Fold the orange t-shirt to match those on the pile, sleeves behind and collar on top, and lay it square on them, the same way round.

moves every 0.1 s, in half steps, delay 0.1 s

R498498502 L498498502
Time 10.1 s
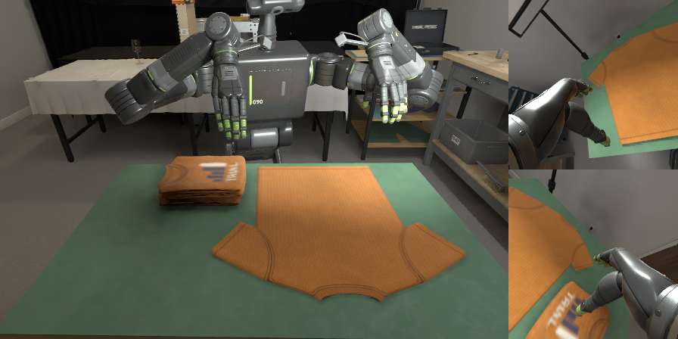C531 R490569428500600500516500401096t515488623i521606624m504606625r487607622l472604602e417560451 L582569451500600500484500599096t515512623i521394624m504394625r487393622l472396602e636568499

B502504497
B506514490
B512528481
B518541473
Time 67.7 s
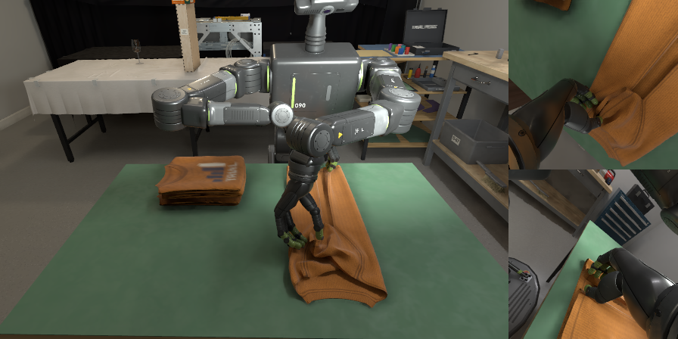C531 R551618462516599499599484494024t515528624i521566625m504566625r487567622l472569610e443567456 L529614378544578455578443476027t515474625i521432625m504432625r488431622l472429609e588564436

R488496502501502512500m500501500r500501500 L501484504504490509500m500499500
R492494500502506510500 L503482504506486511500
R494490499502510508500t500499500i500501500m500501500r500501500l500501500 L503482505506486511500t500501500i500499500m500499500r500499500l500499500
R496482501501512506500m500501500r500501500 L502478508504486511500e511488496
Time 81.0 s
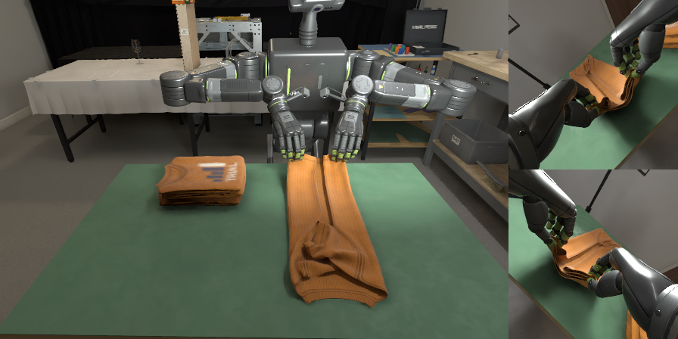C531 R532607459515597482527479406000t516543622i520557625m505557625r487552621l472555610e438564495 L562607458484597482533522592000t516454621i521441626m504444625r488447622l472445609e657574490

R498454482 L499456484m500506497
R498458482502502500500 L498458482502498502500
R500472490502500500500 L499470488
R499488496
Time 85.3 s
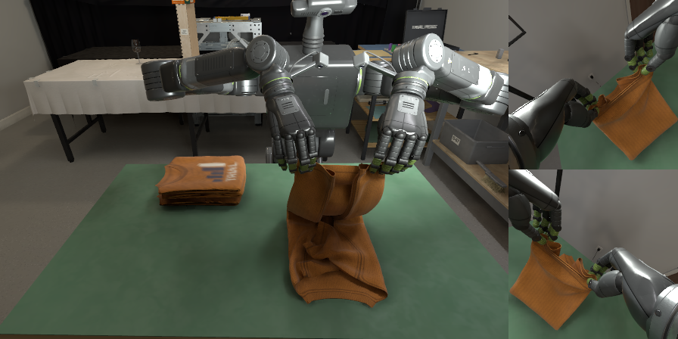C531 R525572383518598496518492402000t516543622i520557625m505557625r487552621l472555610e443545448 L559572382482598497528508596000t516454621i521441626m504445625r488448622l472446609e643554439

hold
L502500500
hold
hold
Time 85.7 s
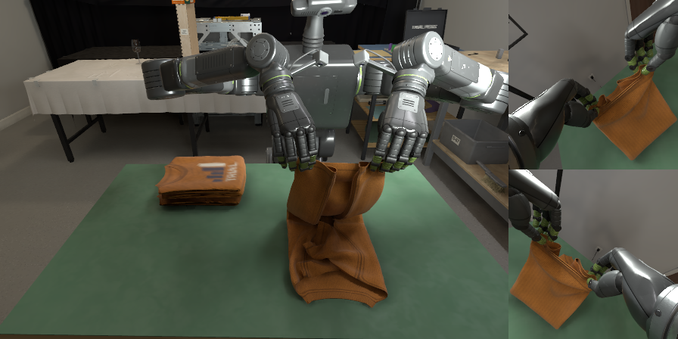C531 R525571384518598495518491402000t516543622i520557625m505557625r487552621l472555610e443546448 L560571383481598496528509595000t516454621i521441626m504445625r488448622l472446609e643555438

hold
hold
hold
hold
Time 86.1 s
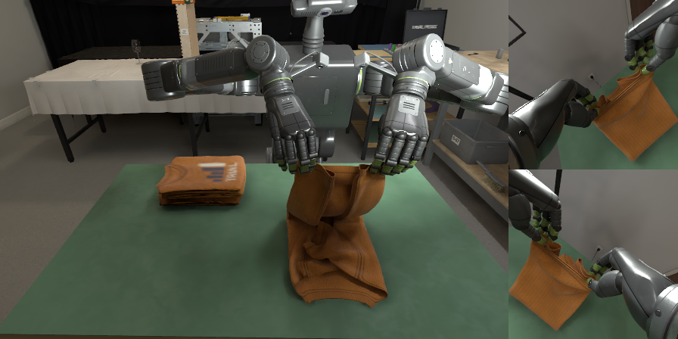C531 R525572384518598495518492402000t516543622i520557625m505557625r487552621l472555610e443546447 L560572382482598497528509595000t516454621i521441626m504445625r488448622l472446609e643555438

L500498502
hold
hold
hold
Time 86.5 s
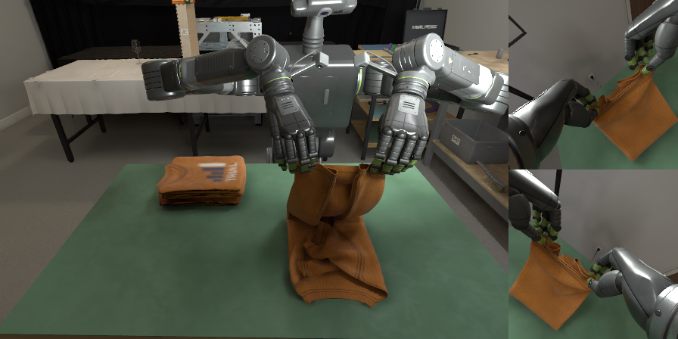C531 R525572384518598495518492402000t516543622i520557625m505557625r487552621l472555610e443546447 L560572382482598497528509595000t516454621i521441626m504445625r488448622l472446609e643555438

hold
hold
hold
hold
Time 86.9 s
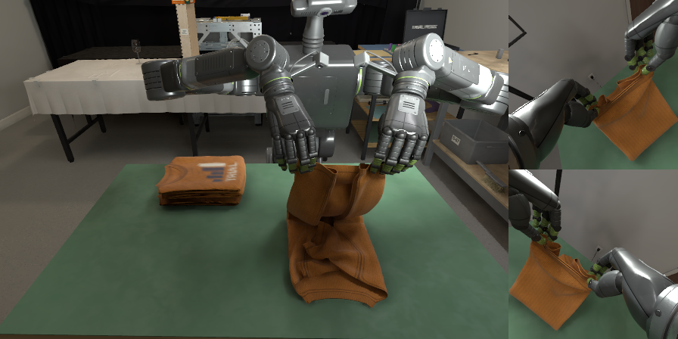C531 R525572384518598495518492402000t516543622i520557625m505557625r487552621l472555610e443546447 L560572382482598497528509595000t516454621i521441626m504445625r488448622l472446609e643555438

hold
hold
hold
hold
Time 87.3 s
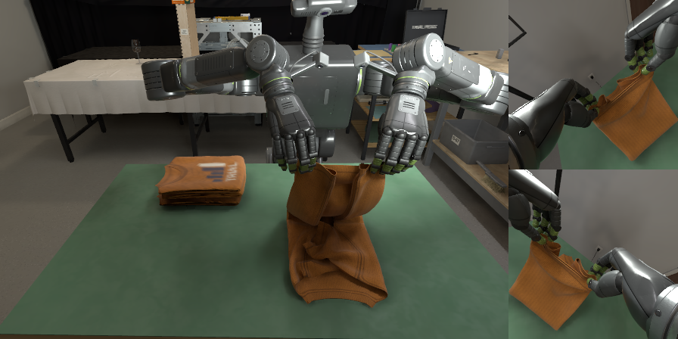C531 R525572384518598495518492402000t516543622i520557625m505557625r487552621l472555610e443546447 L560572382482598497528509596000t516454621i521441626m504445625r488448622l472446609e643555438

hold
R500502492502500500500 L500502492502500500500
R498508480504502499500 L498508480504500501500
R498514472506502499500 L498514470506500501500
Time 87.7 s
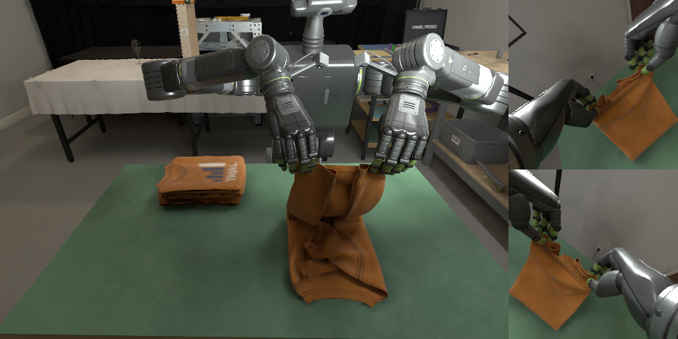C531 R525572383519598496518492402000t516543622i520557625m505557625r487552621l472555610e444546447 L560572381482598497528508596000t516454621i521441626m504445625r488448622l472446609e643555438

R497516468507502496500 L497516468506500501500
R496518464507502496500 L499518465509500502500
R496520462507504496500 L498520462509500502500
R498524460510504498500 L498524460511500502500
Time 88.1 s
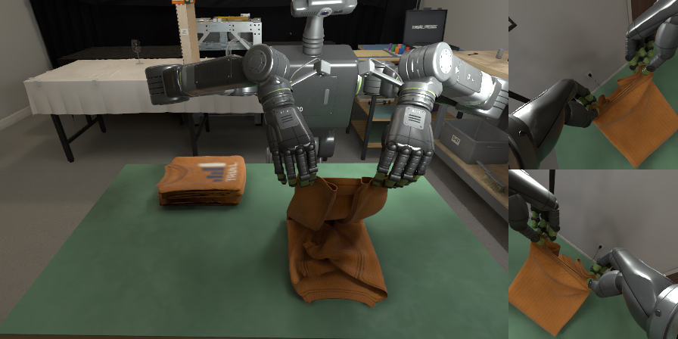C531 R524576376520598500517497401000t516543622i520557625m505557625r487552621l472555610e447548445 L559576375481598502528503596000t516454621i521441626m504445625r488448622l472446609e639557436

R496530460510504498500 L498528460511500502500
R496532460509504496500 L498532460511500502500
R496534462511504496500 L498536460511500502500
R498536464511504496500 L498538462511500502500
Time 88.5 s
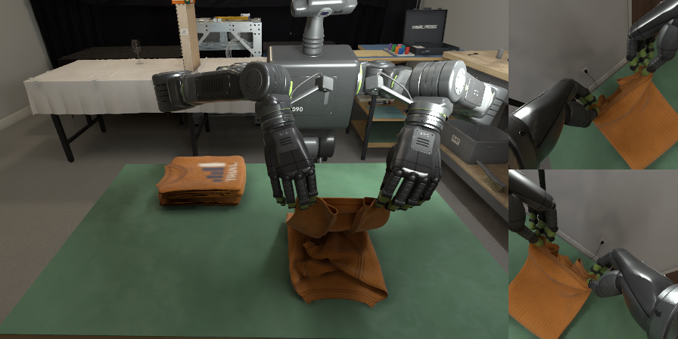C531 R523582368522597507514504401000t516543622i520557625m505557624r487552621l472555610e452551441 L559582366479597510529496596000t516454621i521441626m504445625r488448622l472446609e633559433

R497540466510504498500 L498540464511498502500
R497542468510504498500 L497542468510498500500
R498544470510504498500t501506498 L498544472508498500500
R497546474508504498500 L499544474508498500500
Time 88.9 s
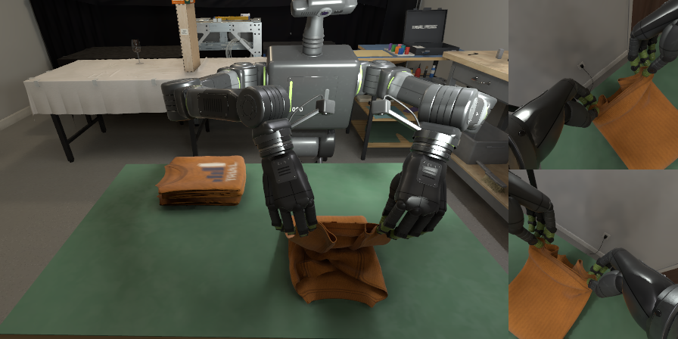C531 R523590360525596515512512401000t515543622i520557625m505557624r487552621l472555610e458555438 L558591358478596519528488595000t516454621i521441626m504445625r488448622l472446609e626562430

R497546476508504498500 L499544474508498500500
R498544480508502498500 L497544478508500500500
R498542482508502498500 L498542482506500501500
R499538486506502499500 L499538486506498501500
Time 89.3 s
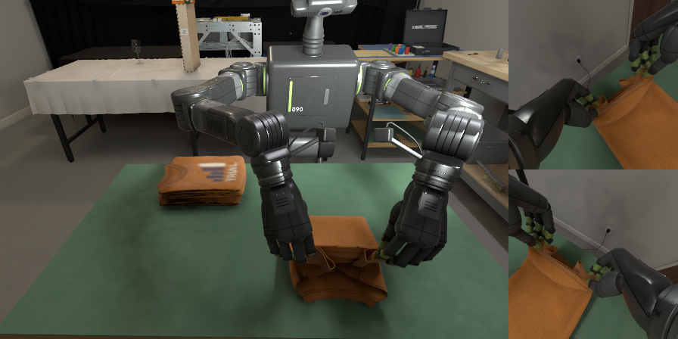C531 R522600355527594521510519402000t515543622i520557625m505557624r487552621l472555610e464560435 L558600353478594525528482594000t516454621i521441626m504445625r488448622l472446609e618565429

R499536488506504499500 L499536488506498501500
R500530492504504499500 L500530492
R499526496504502499500 L501526494504500499500
R500514500 L500514498
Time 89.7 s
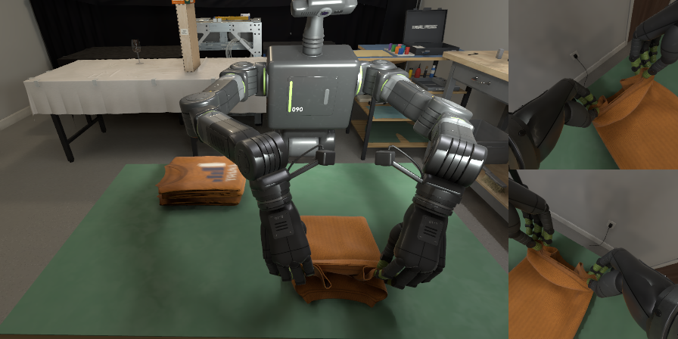C531 R522608352528593524508523403000t515543622i520557625m505557624r487552621l472555610e468563434 L557608350477593529527478594000t516454621i521441625m504445625r488448622l472446609e613568428

hold
hold
R500496502
hold
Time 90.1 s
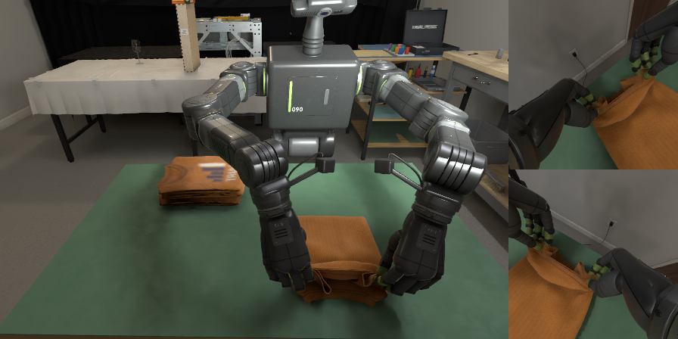C531 R522610352528593525508524403000t515543622i520557625m505557624r487552621l472555610e469564433 L557610349477593530527476593000t516454621i521441625m504445625r488448622l472446609e611568427

L501498504
hold
hold
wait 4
R500504500 L500506500500498500500
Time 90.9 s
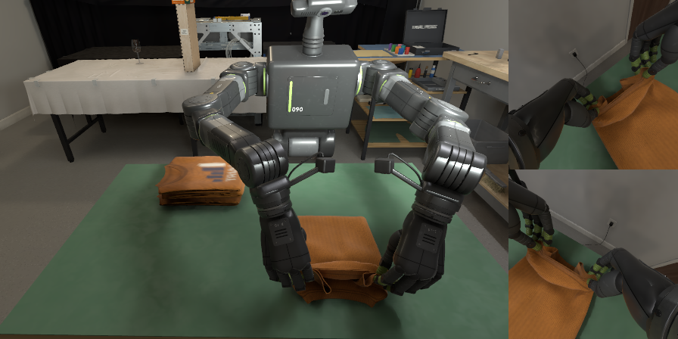C531 R522610351528593525508524403000t515543622i520557625m505557624r487552621l472555610e469564433 L557610349478593530527477593000t516454621i521441625m504445625r488448622l472446609e611568428

R500512498500500502500 L500514498
R501516496502500502500 L500518498500496500500
R501514496 L502514498
R499512496 L502512498500496498500
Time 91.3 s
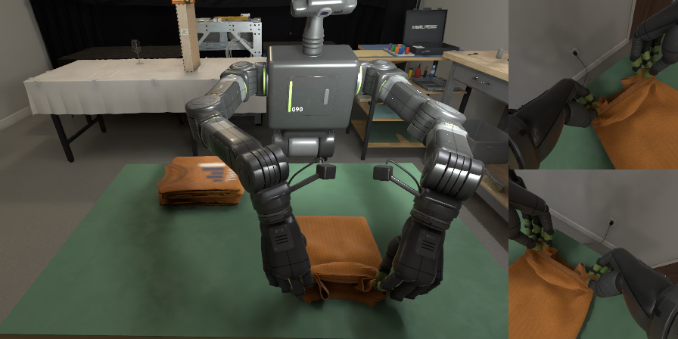C531 R522613350528592526508525403000t515543622i520557625m505557624r487552621l472555610e471565433 L557613348477593530525476594000t516454621i521441625m504445625r488448622l472446609e610570427

R499510496 L500510498
R500506498500500502500 L500508500500496498500
R502504498t501505499 L502506500t501486494i500514495
Rt500504499i500496499m500498500 L500504500t501490496i500511496m500503498
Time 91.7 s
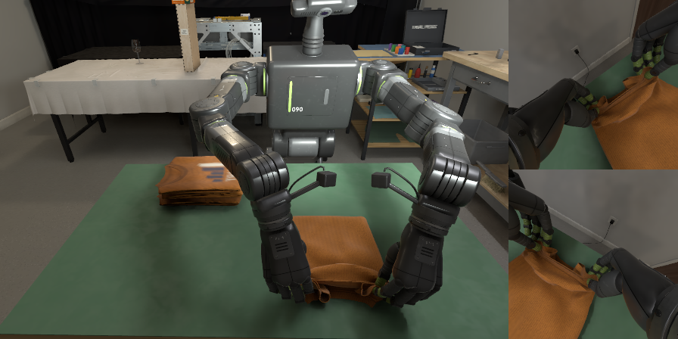C531 R522615349527593527508526404000t515543622i520557625m505557624r487552621l472555610e474566432 L557616347477593529523476594000t516454621i521441625m504445625r488448622l472446609e608570427

R500500500t500503499 L500500500500498500500t501492497i500510497m500503499
R500498500t500500499i500497499m500499500r500502500l500501500 Lt500496499i499507498m500501500r500498500l500498500
Rt500496501i501500500m500501500r500505500l500505500 L500496502t499504501i499503499m500499500r500495500l500495500
R500496502t500493501i500502500m500503500r500507500 L500498502t499510502i499500499m500497500r500493500l501494500
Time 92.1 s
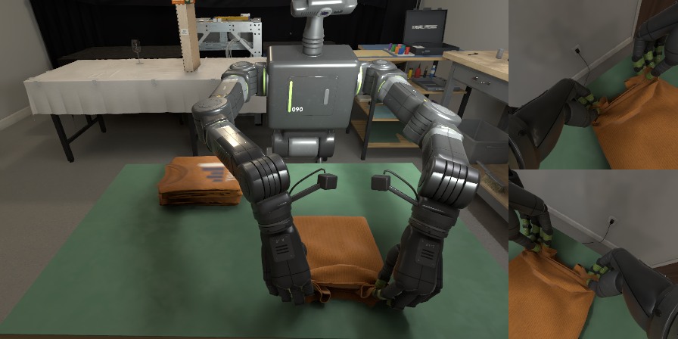C531 R522616348527593527507526404000t515542623i521557625m505556625r487553621l472555610e475566432 L557616347477593529522476595000t516455622i522442626m504444625r488447622l472445609e607570427

Rt500493501l500506500 Lt499511502i500499499m500496500r500494500l500494500
Rt500495501 Lt499509502i500498500
Rt500496500i500503500m500503500r500503500l500504500 Li500497501m500497501r500497500l500496500
R500496502t500496500i500504500r500503500l500504500 L500496502t500504500i500496500m500497500r500496500l500496500
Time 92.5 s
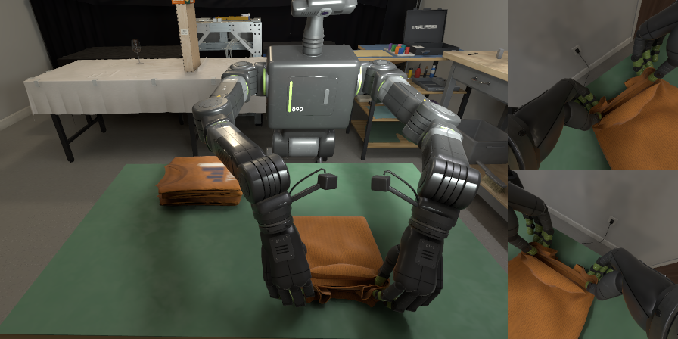C531 R522616348527593527507526404009t515535624i521559625m504559625r487560621l472561610e476566432 L557617347477593529522476595010t515466624i521441625m504440625r488441622l472439609e607570427

Rt500497500r500503500 Lt500502500i500497500
hold
Rt500496500i500503500m500504500r500504500l500503500 Lt500502500i500498500m500498500r500498500l500498500
R500498502l500503500 Lt500503500i500497500m500496500r500497500l500497500
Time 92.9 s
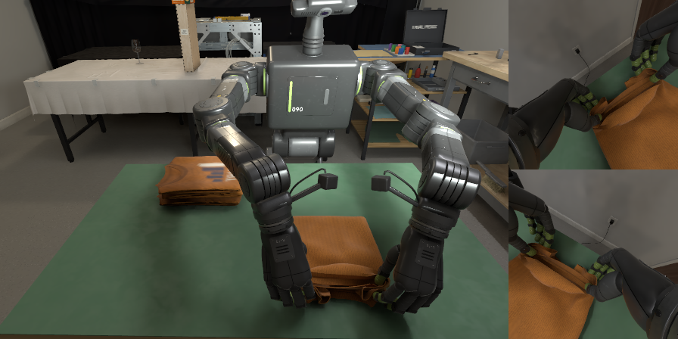C531 R522616348527593527507526404016t515532624i521563625m504562625r487563621l472565610e476566432 L557616346477593529522476595016t515469625i521438625m504438625r488437622l472435609e606570427

R500496500i500503500 L502496502m500498500r500498500
R500496498t500497500i500503500m500503500r500502500l500503500 L502496498t500504500i500497500m500497500r500497500l500497500
R499496496r500502500 L499494496m500498500
R501494494r500502500 L499494494i500498500m500497500r500497500l500498500
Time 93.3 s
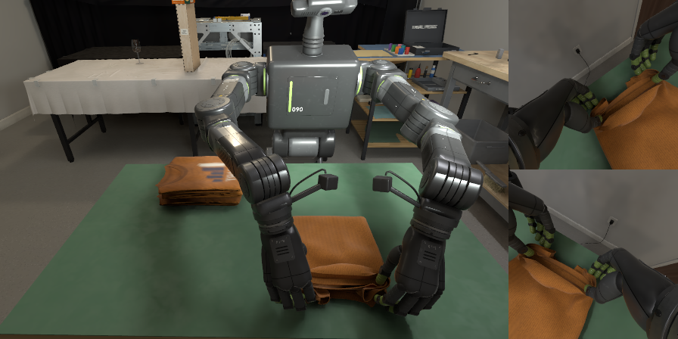C531 R522615347527593527507526404024t515528624i521566625m504566625r487566621l472569610e477566432 L557616345477593529522476595023t515472624i521434625m504434625r488434622l472432609e605570427

R500492492t500498500i500502500m500502500r500502500l500502500 L500492492t500502500i500498500l500498500
R501490494 L501492494498500500500l500498500
R500490498498498500500r500501500 L500490498496502499500t500502500i500498500m500499500r500499500l500498500
R498486500492498502500 L500486502492502500500m500499500
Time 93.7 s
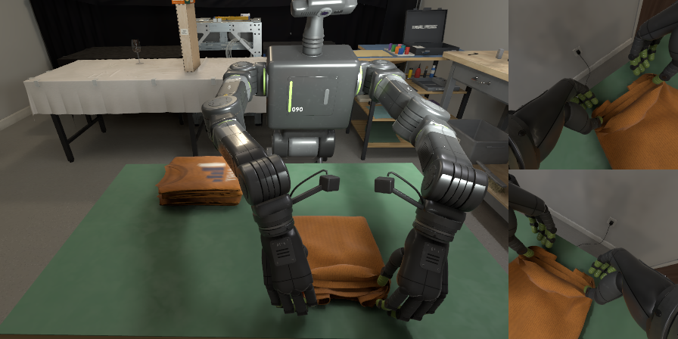C531 R522614345527593527508525404028t515526624i521568625m504568625r487569621l472571610e482565431 L557615343477593528522476595027t515474624i521432625m504432625r487432622l472430609e600567427

R499482504488498502500t500499500i500501500m500501500r500501500l500501500 L501480506489502498500m500499500r500499500
R499476506488498501500 L502476508489504498500m500499500e537496502
R502470508488498501500t500498500r500501500l500501500 L500470508487504499500t500501500i500499500m500499500r500499500l500499500
R502464508486498501500 L500464508488504501500
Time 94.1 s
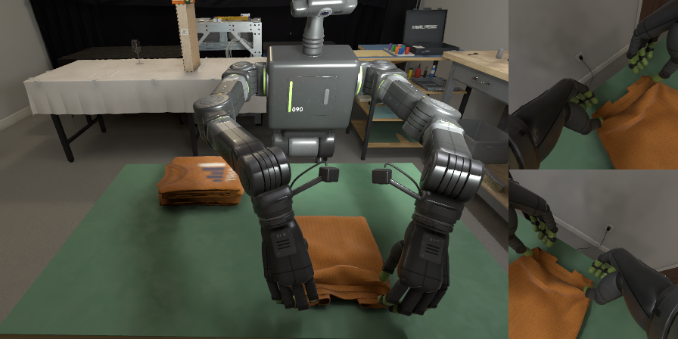C531 R522611345526595520509518402029t515525624i521569625m504569625r487570621l472572610e476564432 L557612343479595522524483596029t515475624i521431625m504431625r487431622l472429609e606568427

R502460508486498501500i500501500m500501500r500501500l500501500 L500460508488504501500t500501500m500499500r500499500l500499500
R500456508488498501500 L500456508487504499500t500501500
R500458508488498501500 L500456508489504498500
R499472506 L501472506494502499500
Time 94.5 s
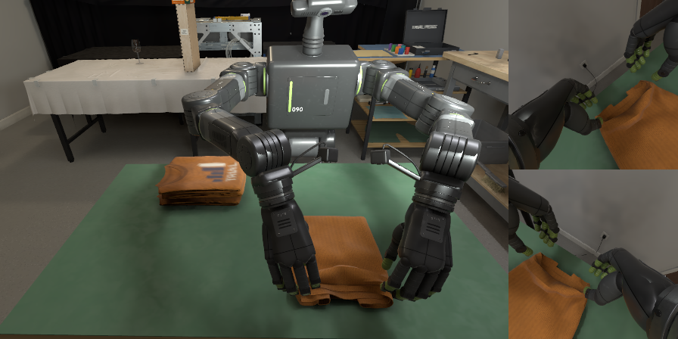C531 R522603346525596511510509401031t515524624i521570625m504570625r487571622l472572610e469561433 L557604344480597514526491596031t515476624i521430625m504430625r487430622l472428609e613566428

R499488504 L501488504
hold
L500498502
hold
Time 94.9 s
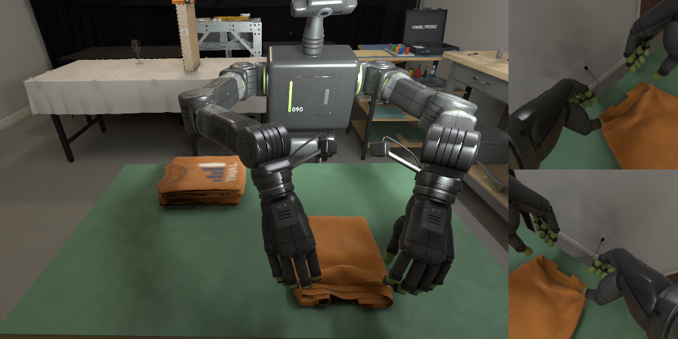C531 R522601346524597509511507401032t515524624i521570625m504570625r487571622l472572610e467560434 L557602344480597513527493596031t515476624i521430625m504430625r487430622l472428609e615565428

R500496510498500500500 L500496510498500500500i500499500r500499500l500499500
R500496520496500501500 L500496520496500499500
R501496533494500501500t500499500m500501500r500501500l501501500 L503498532494502499500t500501500m500499500
R502498540494500501500 L504498540494502499500
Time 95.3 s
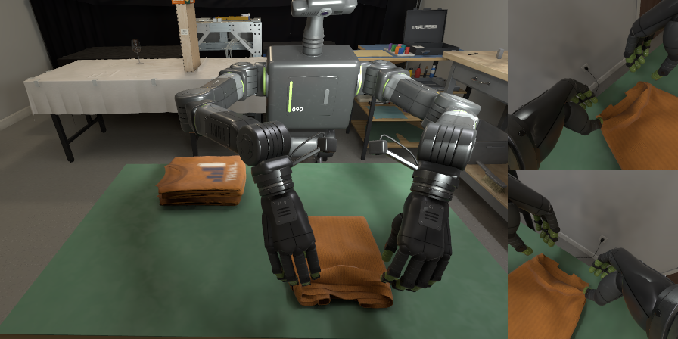C531 R522601348524597508511505401032t515524624i521570625m504570625r487571622l472572610e465560434 L557601346481598511527495596032t515476624i521429625m504430625r487429622l472427609e617565428

R503498544494500501500i500501500l500501500 L506498546494502499500i500499500m500499500l500499500
R503498551492500502500 L505498552494502499500
R502498557492500502500t500499500i500501500m500501500r500501500l500501500 L504498556492500500500t501501500m500499500r500499500e551502518
R502498559492500502500i500501500 L503498561491502498500
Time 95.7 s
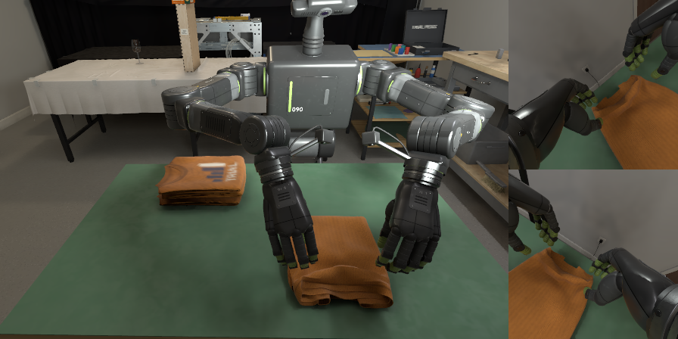C531 R522601357523597502510500401033t515523624i521571625m504571625r487572622l472573610e456560438 L558602356481598506528500596033t514477624i521428625m504429625r487429622l472426609e628567431

R503500561490502502500t500498500i500501500r500501500l500502500 L503496563489502498500t500502500i500499500m500499500r500498500l500499500
R503502563490502502500 L503498565489502498500
R503500565490500502500t500498501i500501500m500501500r500501500 L505498564489502498500i500499500m500499500l501498500
R504500567490500502500 L504500567491502498500t500501500
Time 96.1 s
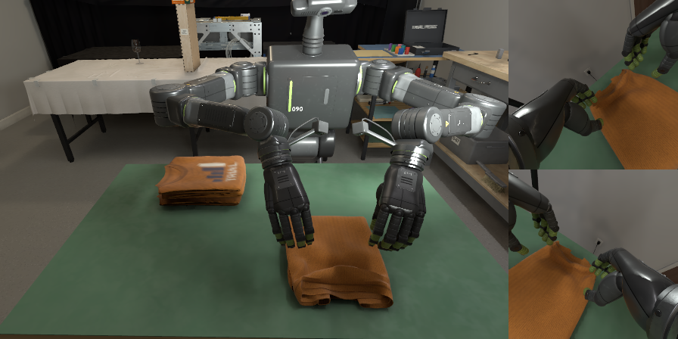C531 R523601369522598495509493401036t515521624i521572625m504572625r487573622l472575610e447560443 L559601368482598498529507595036t515479624i521428625m504428625r487427622l472425609e639568436

R502502567490500502500i500501500m500501500r500502500l500501500 L504500567492502500500t500501500i500499500m500499500r500499500
R503504565490500502500i500501500m500501500e477498517 L501500565490502500500m500499500l500499500
R503508561491500504500t501499500i500501500m500501500 L503506563489502498500t500501500i500499500m500499500e531504520
R503512561491500504500i500501500 L503514563489502498500t500501500m500499500e526506519
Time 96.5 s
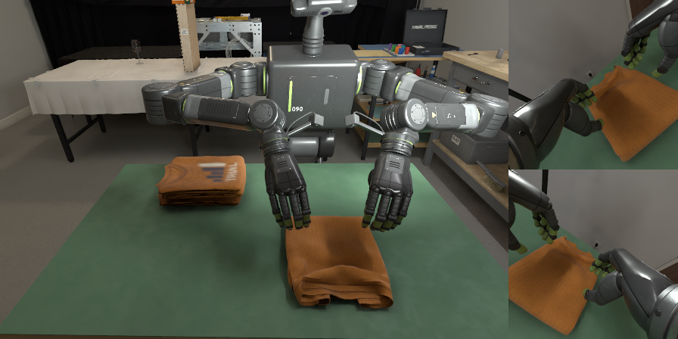C531 R523602382520597487509485402038t514520625i521573625m504573625r487574622l472576610e440560448 L559602381483598491530514594038t515480624i521427625m504427625r487426622l473424609e646570440

R504516556490500502500i500501500m500501500l500501500 L504516556491502498500t500501500i500499500m500499500r500499500l500499500
R503520553492500502500t500499500 L503520553492502500500t500501500
R504520546492500502500i500501500m500501500r500501500 L502520547492502500500t500501500i500499500m500499500l500499500
R501520543493500504500 L501522545494500499500
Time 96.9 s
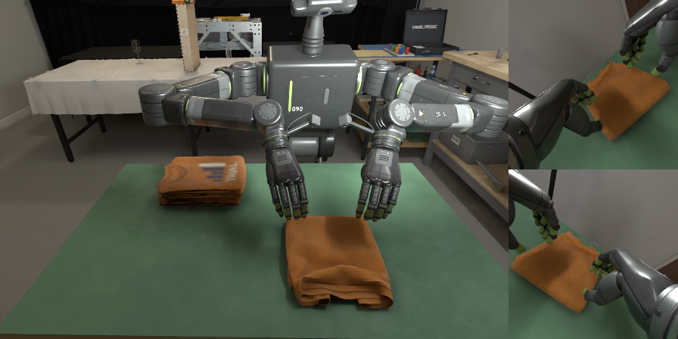C531 R524606393518596481509479403040t515519625i521574625m504574625r487575622l472577610e437562450 L560606392483597484531521593040t515480624i521426625m504426625r487425622l473423609e651572444

R502520538495500503500l500501500 L502518538494500499500t500501500i500499500l500499500
R503516532494500501500 L501516533494500499500
R503510522 L501510522
R501504512 L501504512
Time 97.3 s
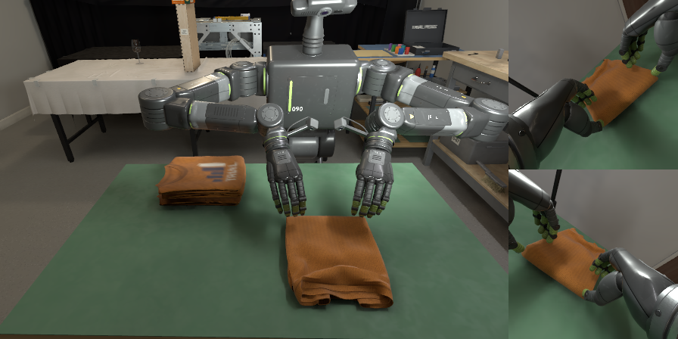C531 R524610400517596476510474404041t515519625i521575625m504575625r487576622l472578610e436565451 L560610399484597479531525592041t515481624i521425625m504425625r487425622l473422609e654576447

hold
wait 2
R500502502 L500502502
R500506502498500500500 L498506502
R501512504 L498512502498500498500
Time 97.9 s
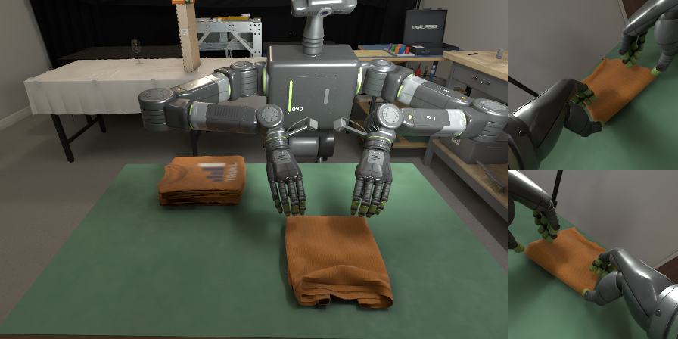C531 R524610401517596476510474404041t515519625i521575625m504575625r487576622l472578610e436566452 L560610400484597479531525592042t515481624i521425625m504425625r487425622l473422609e654576447

R501514504 L498514502
R501518504498500500500 L498518502498502500500
R501518504 L498518502498502500500e500506502
R501518506498500500500 L500520502498500500500
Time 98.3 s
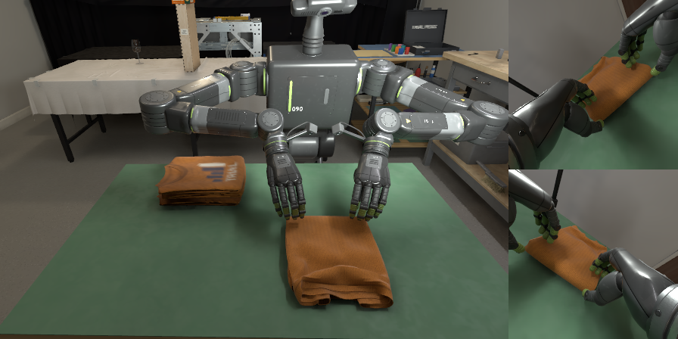C531 R524613401517595475510473404041t515519625i521575625m504575625r487576622l472578610e436568452 L560613400484596478532526591042t515481624i521425625m504425625r487425622l473422609e654578447

R501518504498500500500 L498518502
R501516504 L498518502498500500500
R501516504498500500500 L498516502
R501514504 L500512502498500500500
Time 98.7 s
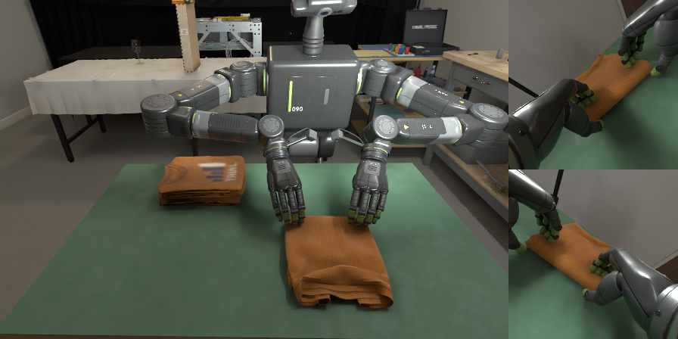C531 R524617401516595474510472404041t515519625i521575625m504575625r487576622l472578610e436571452 L560618400484596477532527591042t515481624i521425625m504425625r487425622l473422609e654580448

R500510502498500500500 L500510502
R500504502 L500504502498500500500
L500504500
Rt500499500
